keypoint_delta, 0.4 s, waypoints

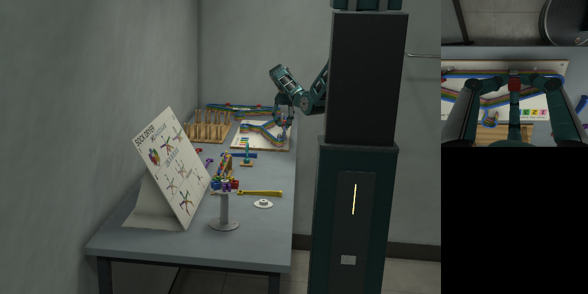R 292 602 2237, 0 100 0, -63 0 -78, 23, tips 0 -20 152, 17 10 151, -17 10 151. Base. Camera 1528, 0 30 95, 100 -1 0

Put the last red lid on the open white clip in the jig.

R501506500488500489507500513t501512494i487485492m508492496
